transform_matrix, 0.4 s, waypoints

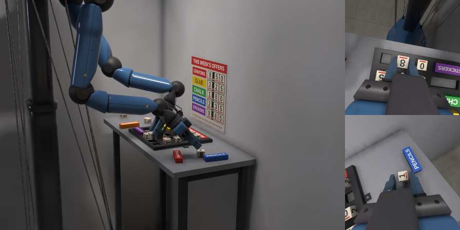R 454 -312 60, 66 -26 -71, -36 -93 0, 39. L 360 -73 56, -51 0 -86, 0 100 0, 29. Base. Camera -440 -1949 663, 42 87 -25, 90 -43 1
right matrix: 0.662 -0.361 0.657 0.454 -0.254 -0.933 -0.257 -0.312 0.706 0.003 -0.709 0.060; gripper: 0.039
left matrix: -0.859 -0.002 -0.512 0.360 -0.001 1.000 -0.002 -0.073 0.512 -0.001 -0.859 0.056; gripper: 0.029
base: 0.000 0.000 0.000

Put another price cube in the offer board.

right matrix: 0.662 -0.360 0.657 0.454 -0.251 -0.933 -0.258 -0.312 0.706 0.006 -0.708 0.037
left matrix: -0.859 -0.002 -0.512 0.360 -0.001 1.000 -0.002 -0.073 0.512 -0.001 -0.859 0.043; gripper: 0.025
